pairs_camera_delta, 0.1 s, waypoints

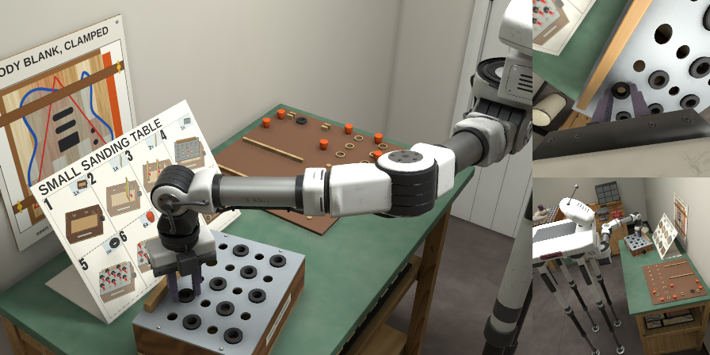R -146 204 1111, 0 82 57, 91 -23 33, 30. Base. Camera 1758, 0 -82 -57

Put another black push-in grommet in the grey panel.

position x=+0 y=+0 z=+0 rotation rx=+0.3 ry=+0.2 rz=+0.4 grip=+7 | base forward=-1 left=+0 turn_left=+0.0
